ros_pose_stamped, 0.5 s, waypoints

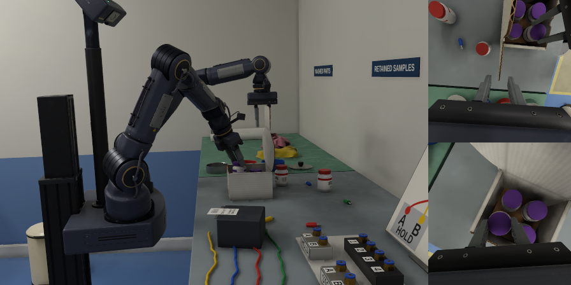R 452 26 113, 41 16 -90, 38 -93 0, 41. L 573 120 238, -1 -7 -100, -99 14 0, 30. Base. Camera 142 -1490 429, 14 98 -15, 99 -15 -4
right_pose: {position: {x: 0.4524, y: 0.0259, z: 0.1132}, orientation: {x: -0.956, y: -0.188, z: -0.221, w: 0.042}}
right_gripper: {position: 0.0410}
left_pose: {position: {x: 0.5731, y: 0.1203, z: 0.2378}, orientation: {x: 0.655, y: -0.755, z: 0.021, w: 0.027}}
left_gripper: {position: 0.0302}
base: {forward: 0.0000, left: 0.0000, turn_left: 0.000}

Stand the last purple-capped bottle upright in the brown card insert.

right_pose: {position: {x: 0.4524, y: 0.0259, z: 0.0812}, orientation: {x: -0.957, y: -0.184, z: -0.222, w: 0.041}}
right_gripper: {position: 0.0561}
left_pose: {position: {x: 0.5729, y: 0.1198, z: 0.2380}, orientation: {x: 0.655, y: -0.755, z: 0.021, w: 0.027}}
